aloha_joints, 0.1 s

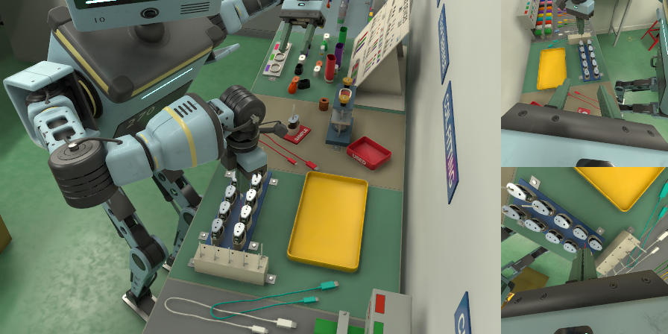R joints 137 27 -91 101 104 -93 1, 489 -90 954, 0 0 -100, 96 -29 0, 1. L joints 153 91 -87 129 -43 69 137, 364 263 1093, 23 -76 -61, -97 -14 -20, 50. Torso joints 329. Base. Camera 991 -685 1720, -46 57 -67, 78 63 0
[2.670, 1.587, -1.522, 2.246, -0.749, 1.209, 2.384, 0.46, 2.384, 0.474, -1.585, 1.760, 1.813, -1.625, 0.020, 0.01, 0.329, 0.000, 0.000, 0.000]

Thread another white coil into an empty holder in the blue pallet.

[2.666, 1.589, -1.527, 2.248, -0.751, 1.205, 2.380, 0.46, 2.416, 0.413, -1.612, 1.818, 1.848, -1.581, 0.404, 0.00, 0.331, 0.000, 0.000, 0.000]
